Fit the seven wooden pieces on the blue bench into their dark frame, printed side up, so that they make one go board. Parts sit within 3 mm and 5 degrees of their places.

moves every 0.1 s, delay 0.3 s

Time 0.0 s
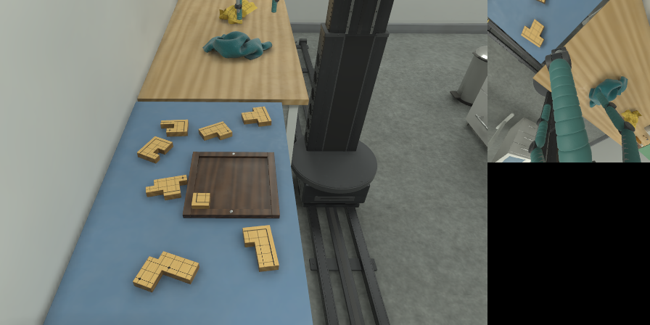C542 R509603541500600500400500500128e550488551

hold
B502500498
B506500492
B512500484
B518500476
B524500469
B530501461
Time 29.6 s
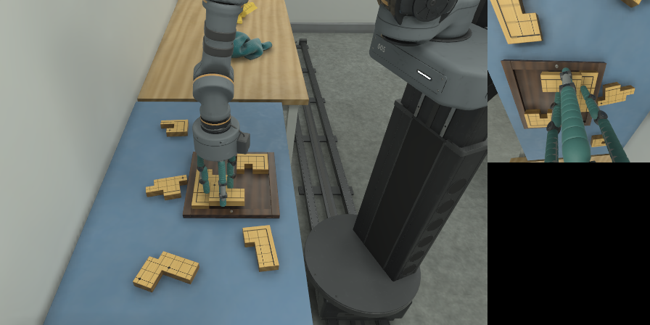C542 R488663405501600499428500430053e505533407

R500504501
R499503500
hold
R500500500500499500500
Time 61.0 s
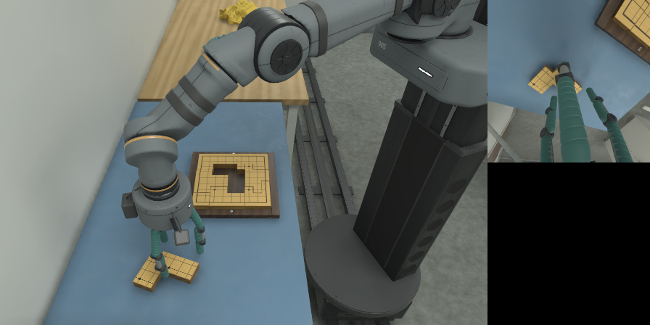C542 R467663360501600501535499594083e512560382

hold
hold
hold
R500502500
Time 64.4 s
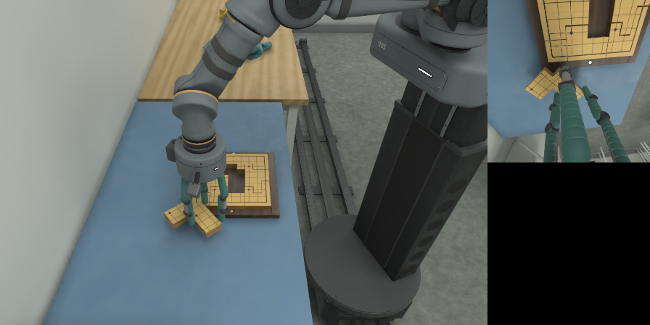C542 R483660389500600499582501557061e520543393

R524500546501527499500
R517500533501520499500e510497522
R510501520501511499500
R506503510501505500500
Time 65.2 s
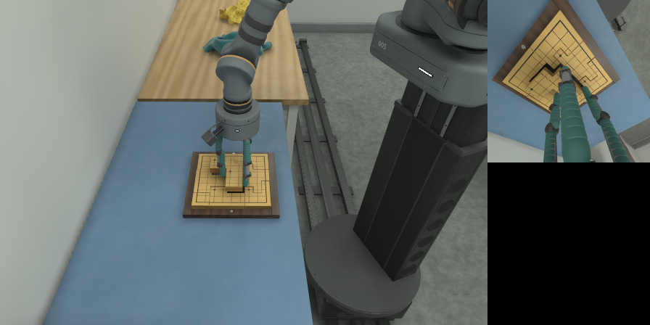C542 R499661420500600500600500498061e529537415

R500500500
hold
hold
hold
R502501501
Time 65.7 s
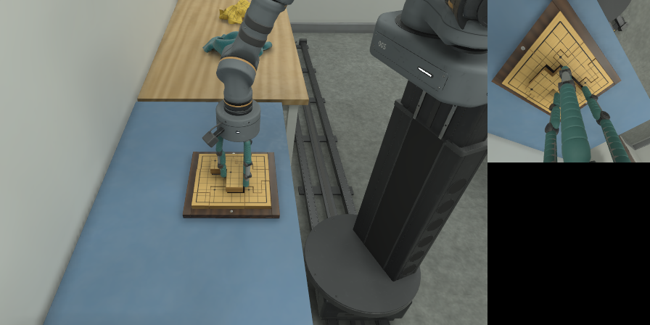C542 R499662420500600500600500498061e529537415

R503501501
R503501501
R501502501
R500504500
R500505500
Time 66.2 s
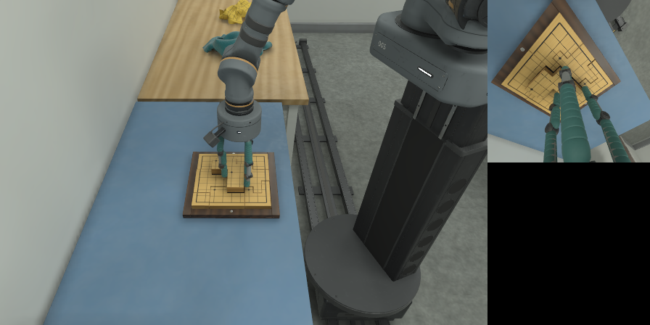C542 R500662420500600500600500498061e529537416

R500505500
R500505500
R500505500
R500505500500499500500
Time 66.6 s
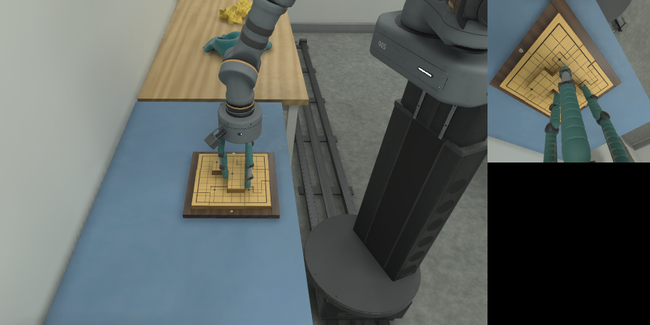C542 R500664420500600500600500498061e529539416

hold
hold
R500501500500500500510
R500501500500500500508
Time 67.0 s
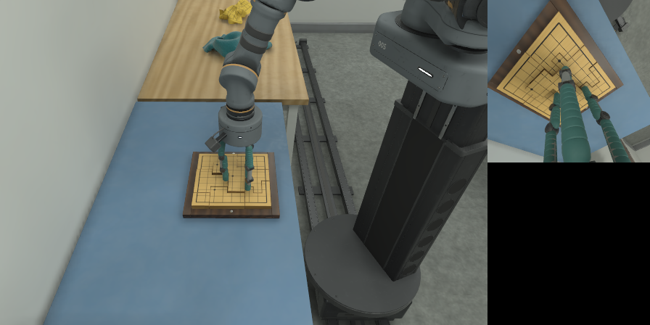C542 R501666420500600500600500498061e528541416

hold
hold
hold
hold
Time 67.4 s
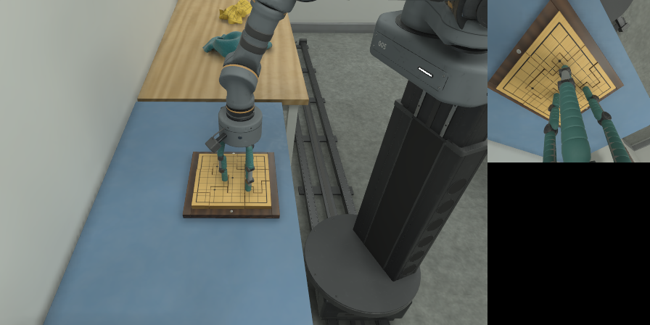C542 R501666420500600500600500499069e528541416

R500497500
R500492500500500500540
R500481500500500500540
R502469500500500500540
R508457502500500500540
R516452504500500499540
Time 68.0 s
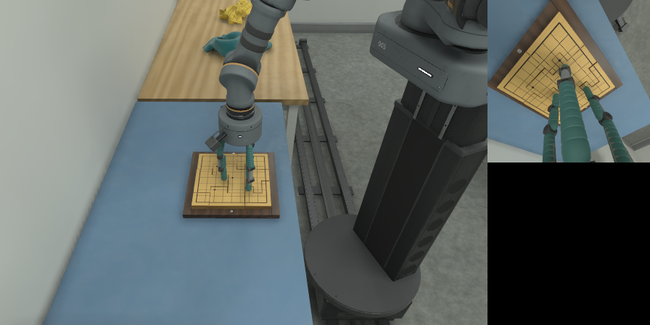C542 R500665420500600500600500499070e529539416

R522455505500500499536
R524464505
R519477504
R511489502
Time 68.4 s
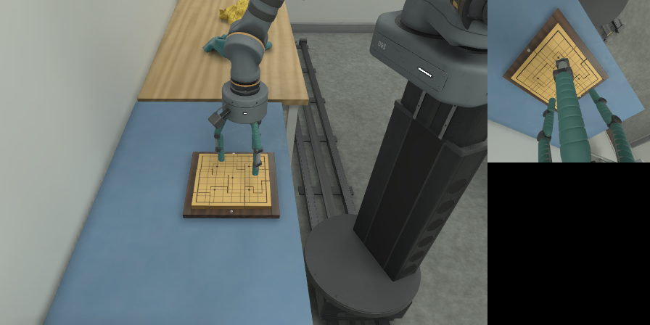C542 R504647421500600500600500499100e535524416

R504496501
hold
hold
hold
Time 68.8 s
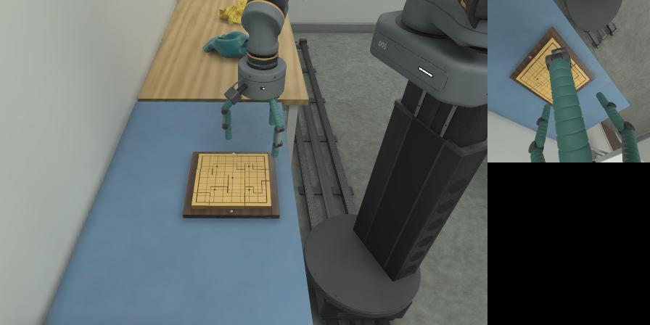C542 R512636423500600500600500499128e543513416

hold
hold
hold
hold
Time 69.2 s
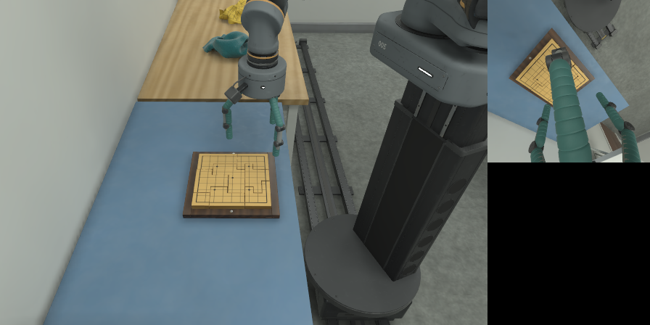C542 R512636423500600500600500499128e543513417

hold
hold
hold
hold
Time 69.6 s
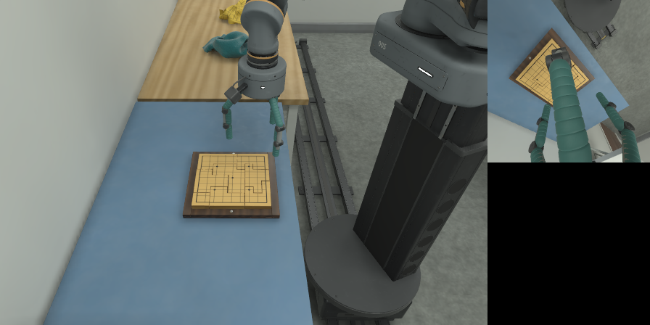C542 R512636423500600500600500499128e543513416

hold
hold
hold
hold
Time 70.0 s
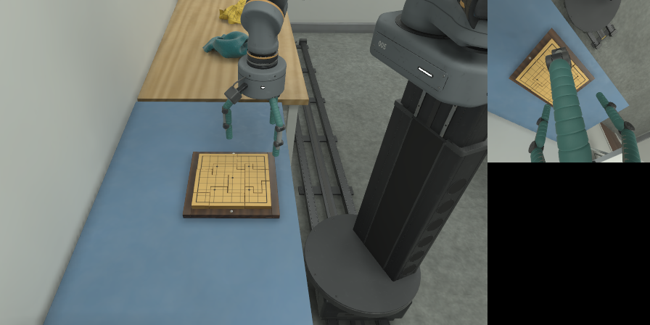C542 R512636423500600500600500499128e543513417

done
